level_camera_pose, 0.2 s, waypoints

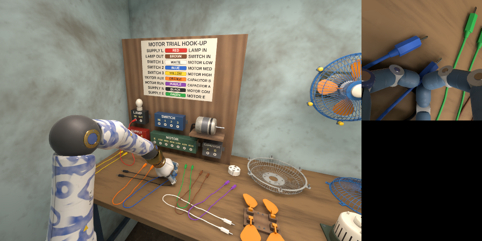R -28 541 679, 38 83 40, 92 -28 -28, 5, tips 0 -12 132, 9 5 130, -7 7 132. Base. Camera 547, 1 33 94, 100 -2 0
R493635420538583540592472472005t500500500i500500500m500500500 B500500500

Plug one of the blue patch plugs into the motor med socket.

R493634420538583540592472472000t500503498i498499500m503495497
